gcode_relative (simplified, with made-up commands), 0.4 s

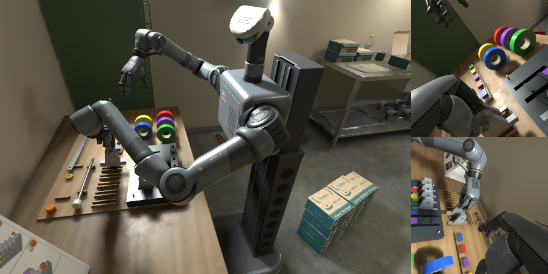R 464 -304 262, 0 0 -100, 75 66 0, 96, tips 17 -13 122, 29 106 123, 6 107 125, -13 41 67. L 580 -66 118, 1 -3 -100, 6 100 -3, 5, tips 16 -36 123, 24 -57 125, 6 -57 124, -13 -40 63. Base. Camera 394 718 673, -20 -80 -56, -97 23 2

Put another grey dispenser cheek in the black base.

T2 G91 G1 X-95.2 Y-6.6 Z19.4 A-1.0 B-3.1 C-0.4 S0.0
T2 M100 (thumb) -1.0 1.1 0.6
T2 M100 (ring) -0.1 -1.0 -3.6
